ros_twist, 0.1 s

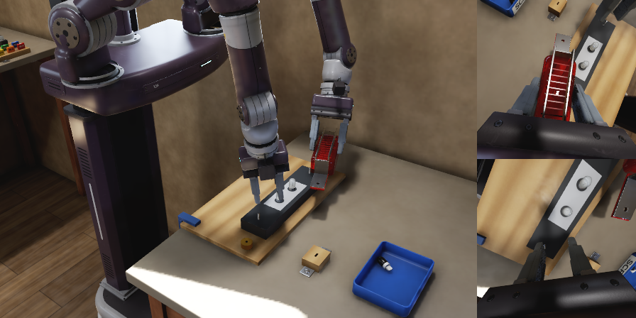R 421 -56 100, 1 16 -99, 73 67 11, 40. L 446 156 122, 18 -52 -84, -94 -34 1, 55. Base. Camera 903 -773 723, -52 67 -53, 80 60 -3

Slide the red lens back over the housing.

right_twist: {linear: {x: 0.016, y: -0.148, z: -0.036}, angular: {x: -0.21, y: 0.05, z: 1.84}}
right_gripper: {position: 0.040}
left_twist: {linear: {x: -0.025, y: -0.149, z: -0.001}, angular: {x: 0.02, y: 0.04, z: -0.36}}
left_gripper: {position: 0.044}
cmd_vel: {linear: {x: 0.000, y: 0.000}, angular: {z: 0.00}}
